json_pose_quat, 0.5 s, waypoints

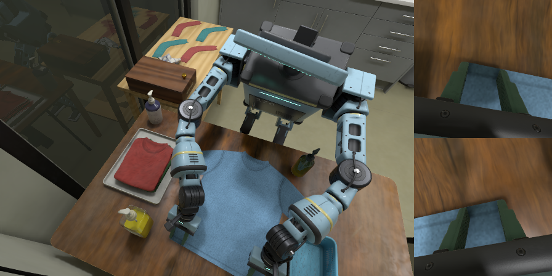R 784 -152 18, 53 -2 -85, -3 -100 1, 41. L 788 154 22, 54 -2 -84, -2 -100 0, 41. Base. Camera 871 -25 871, -53 -22 -82, -43 90 4
{"right": {"position": [0.784, -0.152, 0.018], "rotation": [0.006, 0.962, -0.012, 0.274], "gripper": 0.041}, "left": {"position": [0.788, 0.154, 0.022], "rotation": [0.005, 0.960, -0.011, 0.280], "gripper": 0.041}, "base": [0.000, 0.000, 0.000]}

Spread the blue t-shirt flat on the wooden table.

{"right": {"position": [0.784, -0.152, 0.015], "rotation": [0.007, 0.962, -0.011, 0.273]}, "left": {"position": [0.789, 0.154, 0.020]}}
